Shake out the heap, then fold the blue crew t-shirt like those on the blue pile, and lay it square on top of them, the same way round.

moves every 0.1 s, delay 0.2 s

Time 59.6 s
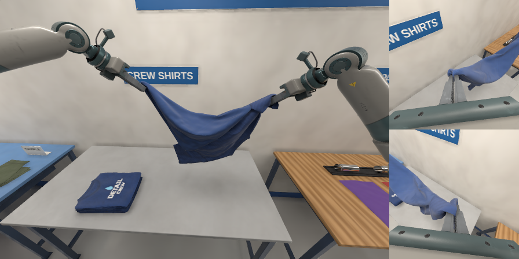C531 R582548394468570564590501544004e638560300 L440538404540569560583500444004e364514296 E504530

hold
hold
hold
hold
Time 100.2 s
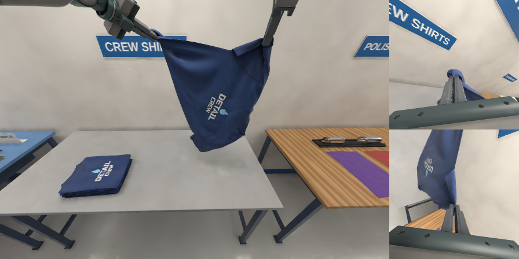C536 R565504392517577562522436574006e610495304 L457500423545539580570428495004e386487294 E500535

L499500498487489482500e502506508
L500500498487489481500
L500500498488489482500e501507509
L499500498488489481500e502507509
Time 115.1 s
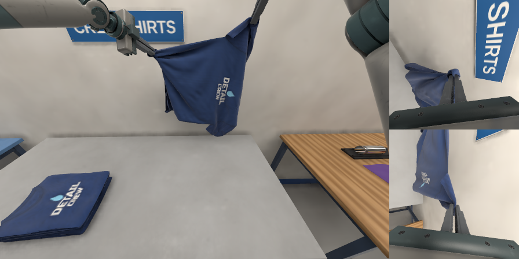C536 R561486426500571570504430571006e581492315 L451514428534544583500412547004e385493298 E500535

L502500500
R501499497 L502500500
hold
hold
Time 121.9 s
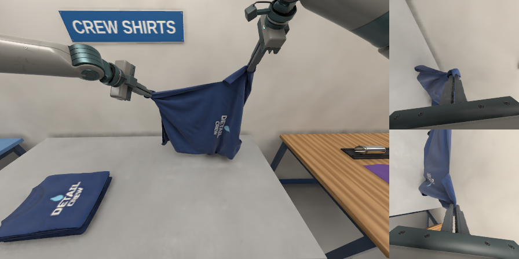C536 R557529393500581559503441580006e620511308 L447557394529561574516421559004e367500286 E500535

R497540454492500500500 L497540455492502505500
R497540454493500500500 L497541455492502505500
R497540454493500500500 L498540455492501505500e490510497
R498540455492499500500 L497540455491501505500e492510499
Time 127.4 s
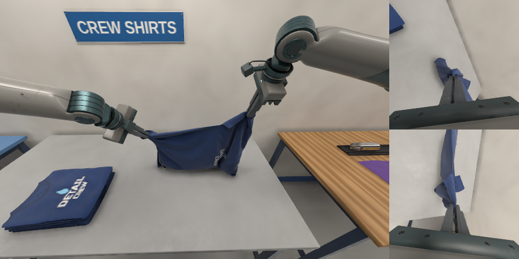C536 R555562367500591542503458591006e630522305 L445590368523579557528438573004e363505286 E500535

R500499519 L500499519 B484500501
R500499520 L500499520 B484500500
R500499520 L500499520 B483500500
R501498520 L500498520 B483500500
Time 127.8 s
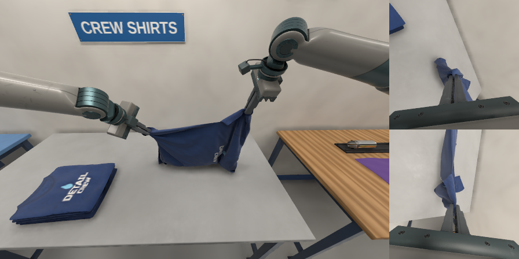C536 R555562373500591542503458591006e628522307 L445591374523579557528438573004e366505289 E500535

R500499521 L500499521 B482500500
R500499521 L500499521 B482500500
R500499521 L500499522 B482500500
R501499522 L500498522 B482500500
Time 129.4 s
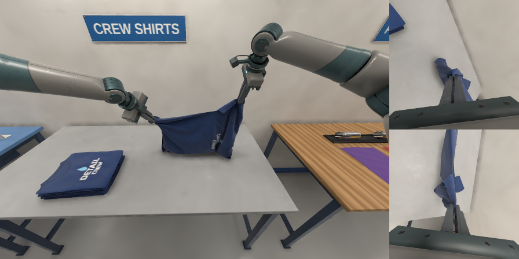C536 R555563399500591542503458591006e617524317 L445591401523579557528438573004e377506302 E500535

R500499510 L500499511 B492500500
R500499509 L500499509 B493500500
R500499506 L500499507 B494500500
R501499505 L500499504 B495500500
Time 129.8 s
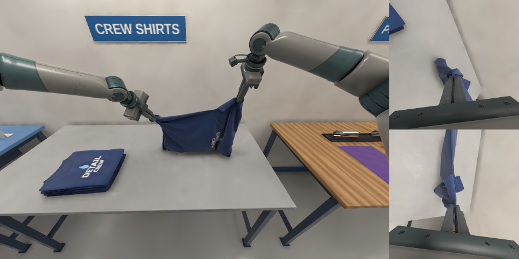C536 R555563403500591542503458591006e615524318 L445591405523579557528438573004e378507304 E500535

L500499502
L500498501 B498500500
R500499501
hold
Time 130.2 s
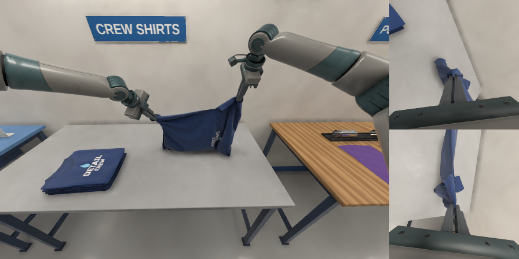C536 R555563405500591543503457590006e614525319 L445591406523579557528438573004e379508305 E500535

hold
hold
hold
hold
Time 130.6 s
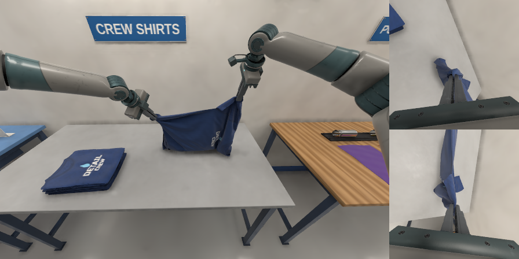C536 R555563405500590543503457590006e614525319 L445591406523579557528438573004e379508305 E500535

R500504492499500500500 L500504491499500501500
R499511484 L499511484498501502500
R498519474497500500500 L498520473496502503500
R497525466496500500500 L498527465495503504500
R496529461495500500500 L497531460494503504500
R496531459495500500500 L497533458494503505500
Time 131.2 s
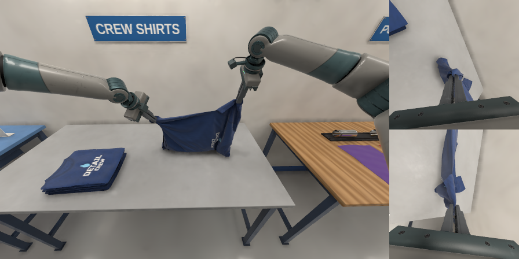C536 R554567400500591541503459591006e617527318 L445594401522580555530440574004e378508304 E500535

R496533459495500500500 L496533459494503505500
R496533459495500500500e513511494 L496534459494503505500
R497533459495500500500 L496533460494503505500
R497533458495500500500 L497533460493503505500
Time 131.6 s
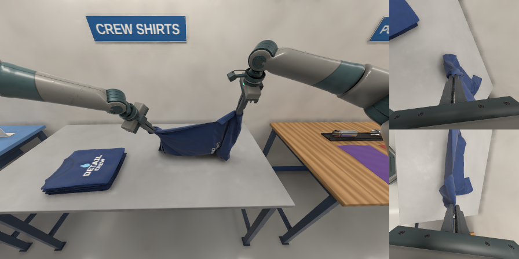C536 R553577388500593537503463593006e622531316 L444605389520584550536446576004e376508302 E500535

R498533458495500500500 L497532460493503505500
R498533459494500501500 L497532461493504505500
R498533459494500501500 L497532462494504505500
R498534459494500501500 L497531463494503505500e500512507
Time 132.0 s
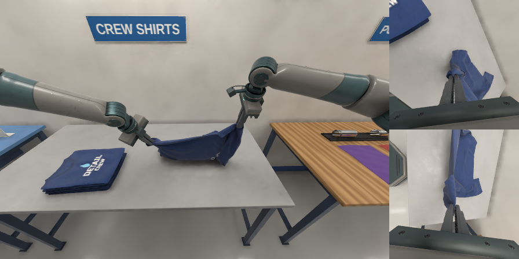C536 R552588375501595533503467594006e627535313 L443616377517589543541454579004e375510303 E500535

R499534459495500500500 L497531464494503505500
R500534460495500500500 L497531464494503505500
R500534460494500500500 L497531465494503504500
R500534460494500500500e508514496 L497530466494502503500
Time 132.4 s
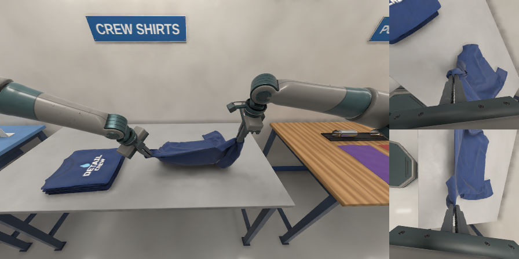C536 R551599363500596527504473596006e630540311 L442626365514592537546461580004e374514305 E500535

R500534460494500500500 L497530467495502503500
R500534460494500500500 L497529468495502503500
R500535460494499500500 L497529467495502503500
R500535460494499500500 L498529468495502503500
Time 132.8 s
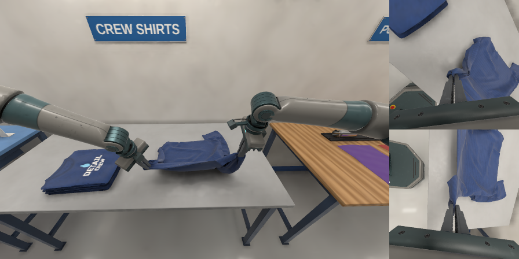C536 R551610350500598522504478597006e633545310 L441636355511594531550468581004e373519307 E500535

R500535460494500500500 L498529468495503502500
R500535460494500500500 L498528469495503502500
R500535460494500500500 L497528470495502502500
R500535461494500500500 L498527471494502503500e507517512
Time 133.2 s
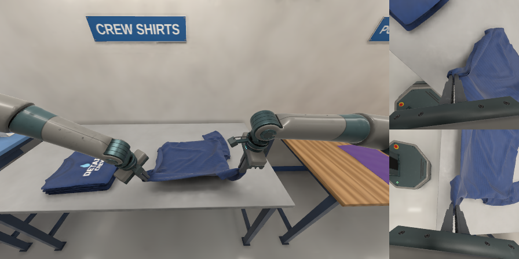C536 R551622338500599516504484599006e634552309 L440646345509596526553473581004e373525309 E500535

R500535461494500500500 L498527472495502503500e516509516
R500534462494500500500 L498526474495502503500e526500520
R500529468495500500500 L499522477496502502500e529495520
R500522475 L499517482496501502500e525495517
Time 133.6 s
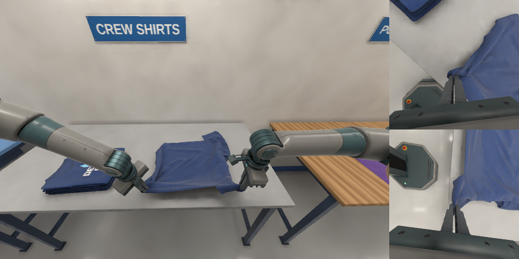C536 R552633326500600510504490599006e635559309 L439655336507598520555479581004e376529313 E500535

R500513484 L499510488e519496512
Le512497507
R500502496499500500500
hold
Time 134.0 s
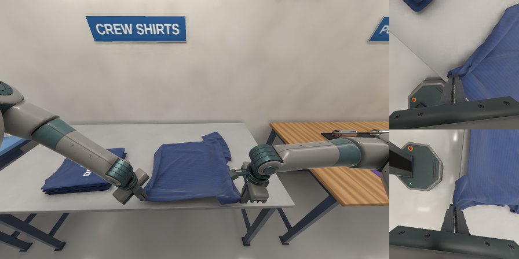C536 R551641318500600506504494600006e635563308 L439661331506599516556483581004e382528317 E500535

hold
R500499499
hold
hold
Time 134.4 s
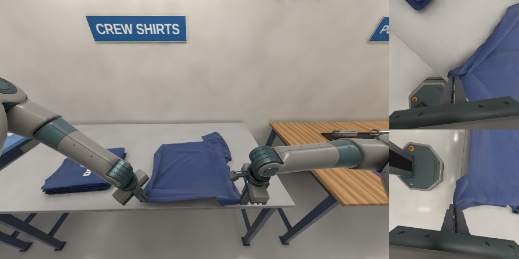C536 R551641318500600505504495600006e635563308 L439660331506599516557484581004e383527318 E500535

R500499501
R500500502
hold
hold
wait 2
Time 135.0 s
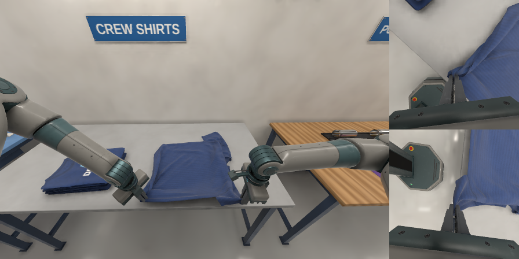C536 R551641319500600505504495600006e635563308 L439660331506599516557484581004e383527318 E500535

E500502
E500516
E500538
E500554
E500550
hold
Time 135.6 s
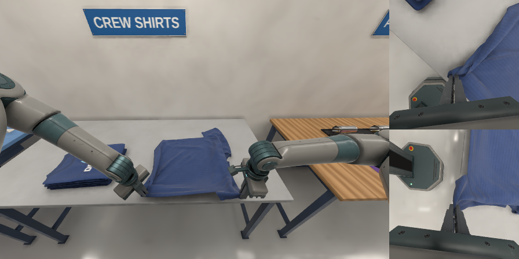C540 R551639320500600506504494600006e635561309 L439659331506599516556484581004e383526318 E500540

hold
hold
hold
hold
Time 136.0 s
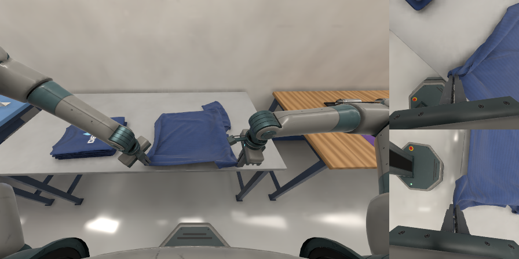C548 R551636321500600506503494600006e635558311 L439656333506599516556484581004e382523320 E500548

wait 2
R500502499 L500501499
R500508499e500505500 L500507499e502507501
R500514499e500512500 L500514499e502514501
R500517499e500516500 L500517499e502517501
R500512499 L500513499e502513501
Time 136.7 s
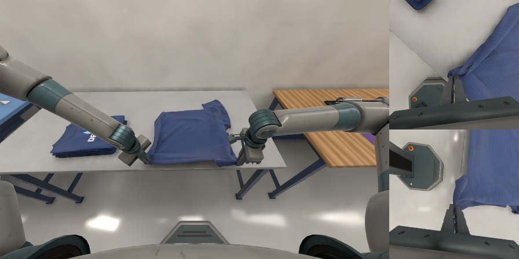C548 R551637321500600506503494600006e635559311 L439656333506599516556484581004e382524320 E500548

R500506499 Le503506502
hold
hold
hold
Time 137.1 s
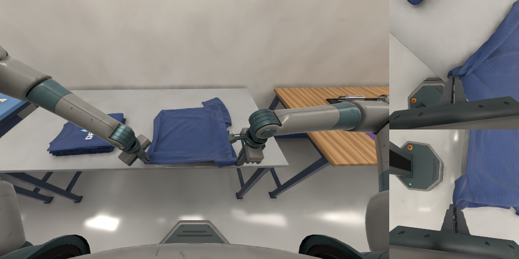C548 R551636321500600505503495600006e635558311 L439656333506599516556484581004e383523320 E500548

hold
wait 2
R499505495498500500500
R498512490497500500500
R496521483494500500500
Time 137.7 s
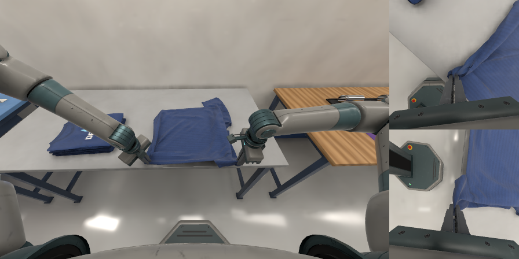C548 R551637321500600505503495600006e635558311 L439656333506599516556484581004e383523320 E500548

R495527478493500500500
R494531475492500501500
R494532474492500501500
R495528478493500501500
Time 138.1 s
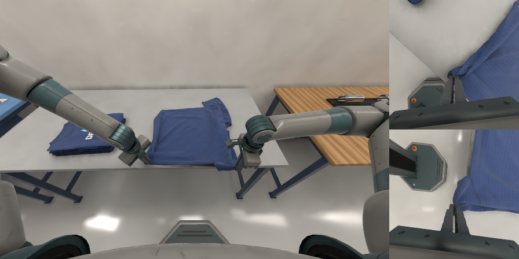C548 R550645315500600498503502600006e633564312 L439656333506599516556484581004e383523320 E500548

R496521482495500500500
R498513489497500500500
hold
hold
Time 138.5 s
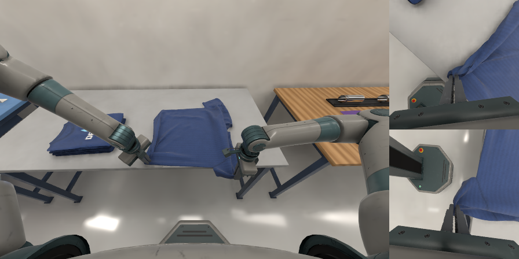C548 R549653309500600492503508600006e632570312 L439656333506599516556484581004e383523320 E500548

hold
hold
R500499499500500500540 L500499499500501500540
R500499499500500500540 L500499499500501500540
R500499499500500500530 L500499499501500500532
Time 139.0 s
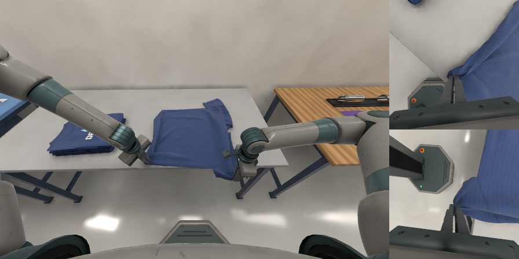C548 R549653309500600491503509600007e632570312 L439656333506599516556484581006e383523320 E500548

hold
hold
L500500499500500500500
hold
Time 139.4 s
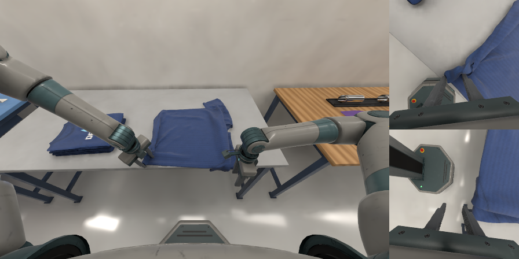C548 R549653309500600491503509600051e632570312 L439656333506598517557483581050e382523320 E500548

hold
hold
hold
R503491499500502500500 L496492499499501500500e498492496
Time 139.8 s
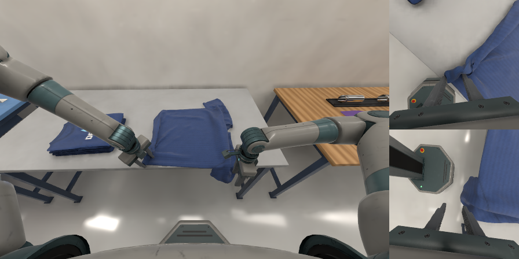C548 R549653309500600491503509600051e632570312 L439656333506598516557483581050e382523320 E500548

R507481500500504499500 L492484499498503501500e493486490
R513468501500507499500 L486473499496505502500e487477482
R518459501500509499500 L482465498495506503500e481473475
R522454504501512499500 L478458499494508503500e477472469
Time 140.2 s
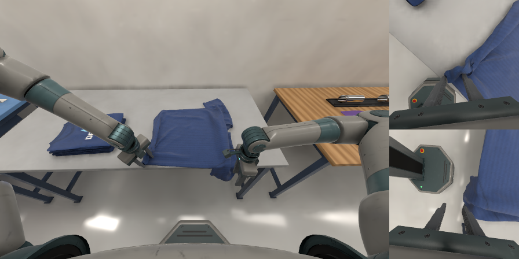C548 R550650309500600491506509599051e634567311 L437654333506599515558485580050e380520317 E500548

R523453507501514499500 L477455500494511503500e474475465
R524455514502516499500 L476454502494514503500e476475465
R524458520503517499500 L476455503495516503500
R523462528504517499500 L477457505495517502500
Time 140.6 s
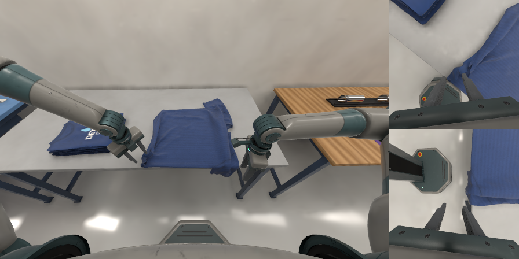C548 R557636311499600492519508598051e641557304 L430641333503600509566491575050e372511306 E500548

R522466534504516499500 L478459506496516502500
R522469539504515499500 L479461507496516502500
R520473541503514499500e503482494 L480464508497515502500
R516479536503512499500e502487497 L484470507497512502500
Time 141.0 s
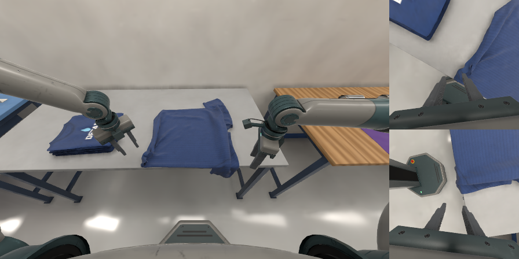C548 R564624320499600496537504593051e646551299 L423627335502600503578496562050e367504296 E500548

R513485528502509499500e499490500 L488477506498509502500
R508491517502506499500 L493486503
hold
L498497499500501500500
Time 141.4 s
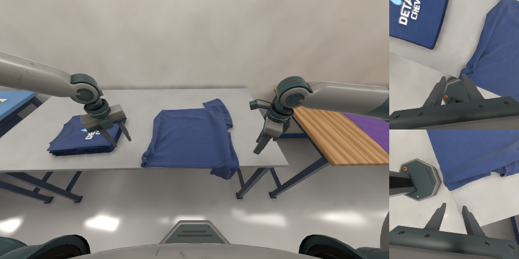C548 R569618332500600499549501587051e647547297 L418618338501600500586499551050e365501291 E500548

hold
hold
hold
hold
